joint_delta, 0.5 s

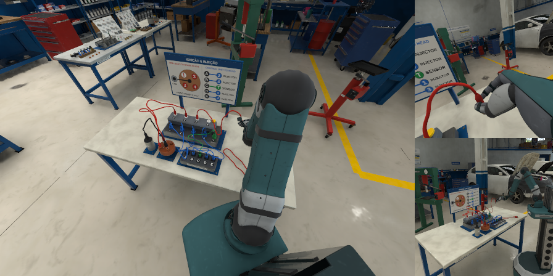R joints 31 24 135 -42 66, 543 -251 1027, 80 16 -58, 21 -98 2, 2, tips 15 35 124, 16 60 125, 7 45 63. Torso joints 673. Base. Head -19 49. Camera 13 147 1622, 62 -22 -76, -33 -94 0

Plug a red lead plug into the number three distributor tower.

R500500500500500498t502511496i502489496m500500501 B500500500
